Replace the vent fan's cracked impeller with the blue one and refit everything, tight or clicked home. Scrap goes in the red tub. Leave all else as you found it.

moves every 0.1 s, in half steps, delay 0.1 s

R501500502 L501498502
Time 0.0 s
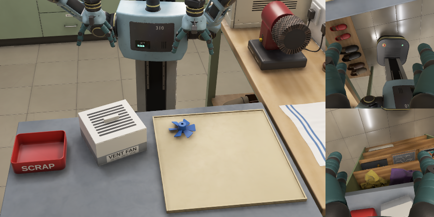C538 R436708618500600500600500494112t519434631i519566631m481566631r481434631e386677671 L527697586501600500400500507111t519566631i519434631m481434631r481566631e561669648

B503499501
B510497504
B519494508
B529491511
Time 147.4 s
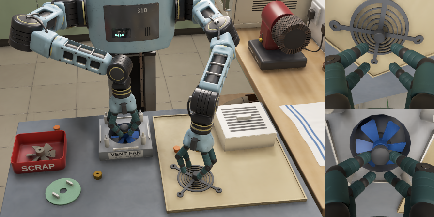C538 R469732515502600492598500520024t518481631i519521632m481515630r481486630e397658540 L524733472491598482589500455032t519524631i519476631m481476631r481524631e547667556

R516498513498368501500t500494500i500504500m500504500r500496500
R513498516498364501500t500492500i500507499m500511501r500489501e499510498
R510500520500362500500t500495501i500505500m500511502r500489502e499510498
R508500520500362500500t500498500i500502500r500491502
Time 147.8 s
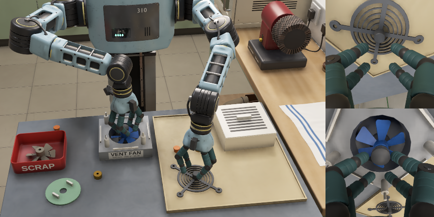C538 R472732516506600495562500579034t518475631i519525632m481518629r481483629e396660540 L524734472491598482589500455032t519524631i519476631m481476631r481524631e547667556

R505500522500362500500m500505501
R498498522500362500500i500499500
R494498522500362500500r500498500
R489498522500362500500
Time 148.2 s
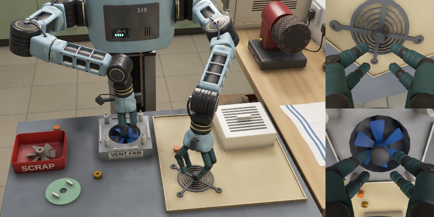C538 R473732520508600502483500598038t518473631i519528631m481526631r481474631e396663539 L524734472491598482589500455032t519524631i519476631m481476631r481524631e546667556

R488500518500362500500t501500500
R484500515500362500500
R483500511500364500500e502504499
R480500508500364500500e502502499
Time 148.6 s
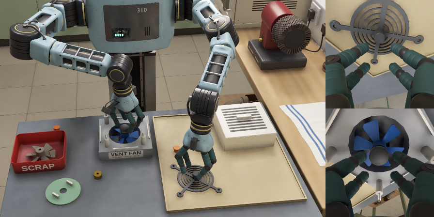C538 R471732523504600507415500553038t519473631i519527631m481526631r481473631e395665539 L524734472491598482589500455032t519524631i519476631m481476631r481524631e547667556

R480498504500362500500e502502499
R480498497500362500500e502504499
R481498495500362500500e502504499
R482500492500362500500e502504499
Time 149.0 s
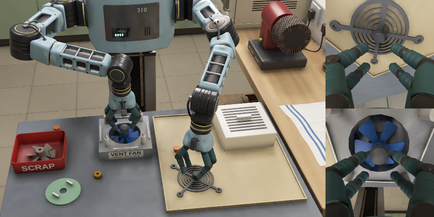C538 R467732523498600508404500472038t519473631i519527631m481526631r481473631e396665539 L524733472491598482589500455032t519524631i519476631m481476631r481524631e547667556

R485500489500362500500e502502499
R488500486500362500500
R493498483500364500500
R497498482500364500500
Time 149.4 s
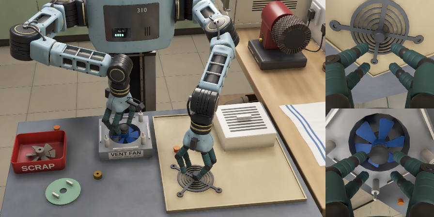C538 R464732521492600504456500410038t519473631i519527631m481526631r481473631e395666539 L524733472491598482589500455032t519524631i519476631m481476631r481524631e547667556

R501498482498362501500
R504500483498362501500
R509498484500362500500t500505500i500494500m500496500r500505500
R512498487500364500500e500500500
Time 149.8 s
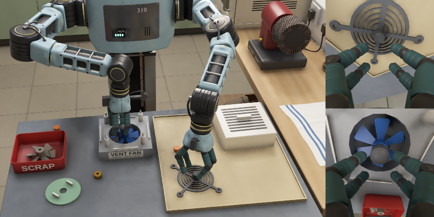C538 R464732518492600497537500407038t519473631i519527631m481526631r481473631e395666539 L524734472491598482589500455032t519524631i519476631m481476631r481524631e547667556

R514498488500370500500t500505500i500494500m500496500r500505500e500500500
R510500494500408500500t500505500i500495499m500496500r500505500e500500500
Ri500499499m500496500e500500500
Rt500502499i500495498r500503499
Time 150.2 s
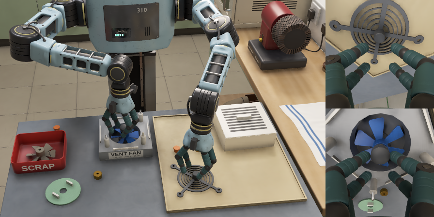C538 R466732515496600493591500458026t519479631i519522632m481522631r481479631e395666539 L524734472491598482589500455032t519524631i519476631m481476631r481524631e547667556

Rt500505498i500488496m500491497r500509497
Rt500510496i500481493m500485494r500516494
Rt500511496i500479493m500485494r500516494
Rt500512496i500479492m500489496r500512495
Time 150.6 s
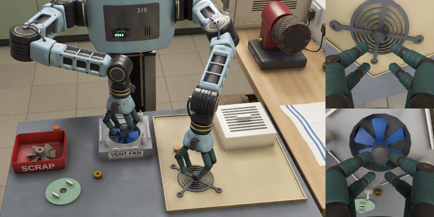C538 R467732515497600492593500464023t519481630i519520631m481513628r481488629e395666539 L524734472491598482589500455032t519524631i519476631m481476631r481524631e547667556

R500496504r500506498
R500494504t500511496i500481493m500497499r500503499
Rt500509497i500484495m500499500r500501500
Rt500507498i500486496m500502501r500498501
Rt500506499i500488497m500504502r500497502
Rt500505499i500490497m500505502r500495502
Rt500504499i500492498m500506502r500494502
